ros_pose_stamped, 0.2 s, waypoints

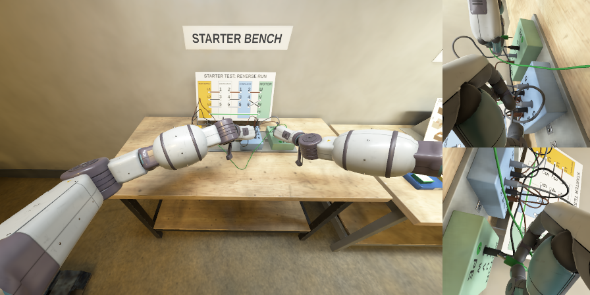R 846 -359 124, 79 -46 -40, 53 85 8, 0, tips 25 44 133, 28 69 135, 8 56 78. L 797 -101 130, 72 14 -68, -25 97 -6, 12, tips 24 -35 133, 26 -80 135, 9 -54 92. Base. Head 0 43. Camera 180 0 623, 73 0 -68, 0 -100 0
right_pose: {position: {x: 0.8458, y: -0.3588, z: 0.1244}, orientation: {x: 0.251, y: 0.797, z: -0.120, w: 0.537}}
right_gripper: {position: 0.0000}
right_thumb: {thumb_x: 0.0248, thumb_y: 0.0442, thumb_z: 0.1330}
right_index: {index_x: 0.0277, index_y: 0.0691, index_z: 0.1351}
right_middle: {middle_x: 0.0084, middle_y: 0.0561, middle_z: 0.0783}
left_pose: {position: {x: 0.7968, y: -0.1010, z: 0.1295}, orientation: {x: -0.127, y: 0.908, z: 0.023, w: 0.399}}
left_gripper: {position: 0.0115}
left_thumb: {thumb_x: 0.0240, thumb_y: -0.0355, thumb_z: 0.1332}
left_index: {index_x: 0.0260, index_y: -0.0805, index_z: 0.1352}
left_middle: {middle_x: 0.0088, middle_y: -0.0544, middle_z: 0.0925}
base: {forward: 0.0000, left: 0.0000, turn_left: 0.000}
head: {pan: -0.002, tilt: 0.750}

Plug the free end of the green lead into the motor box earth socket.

right_pose: {position: {x: 0.8453, y: -0.3555, z: 0.1137}, orientation: {x: 0.233, y: 0.778, z: -0.136, w: 0.567}}
right_thumb: {thumb_x: 0.0285, thumb_y: 0.0563, thumb_z: 0.1279}
right_index: {index_x: 0.0295, index_y: 0.0588, index_z: 0.1293}
right_middle: {middle_x: 0.0084, middle_y: 0.0555, middle_z: 0.0789}
left_pose: {position: {x: 0.7968, y: -0.1012, z: 0.1295}, orientation: {x: -0.127, y: 0.908, z: 0.023, w: 0.399}}
left_gripper: {position: 0.0119}
left_thumb: {thumb_x: 0.0240, thumb_y: -0.0356, thumb_z: 0.1332}
left_index: {index_x: 0.0260, index_y: -0.0810, index_z: 0.1353}
left_middle: {middle_x: 0.0088, middle_y: -0.0546, middle_z: 0.0919}
base: {forward: -0.0001, left: 0.0001, turn_left: 0.000}
head: {pan: 0.000, tilt: 0.750}
